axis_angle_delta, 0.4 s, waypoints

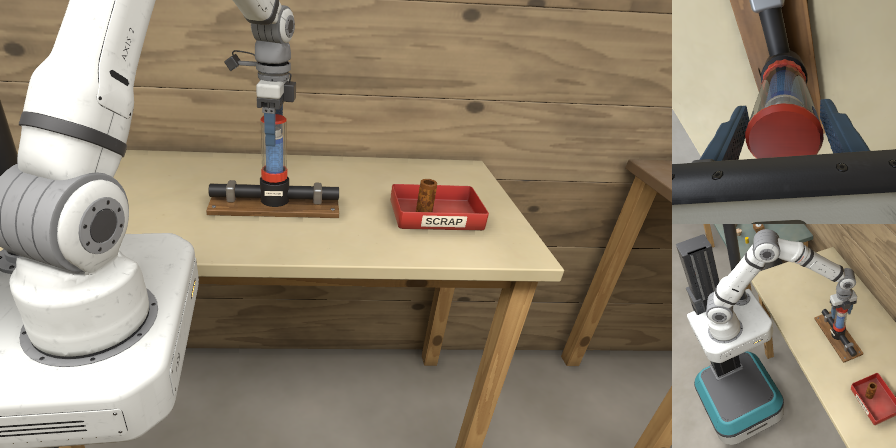R 306 486 178, 0 0 -100, 21 98 0, 67. Base. Camera 302 -510 552, 13 85 -52, 99 -12 5

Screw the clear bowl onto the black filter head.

position: -0.1 0.1 0.0; rotation: 0.00 0.00 1.00 54.0
base: 0.0 0.0 0.0
